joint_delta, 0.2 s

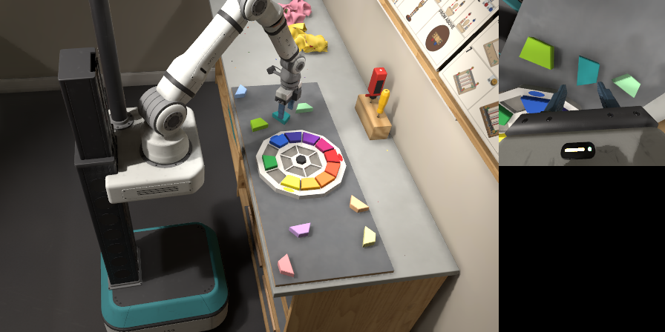R joints -27 44 106 -1 31 -105, 526 234 73, 0 -1 -100, 72 69 -1, 59. Torso joints 524. Base. Camera 26 -1119 1311, 18 65 -74, 98 -20 6

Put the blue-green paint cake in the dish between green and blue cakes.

R478517480501506615500 B500500500
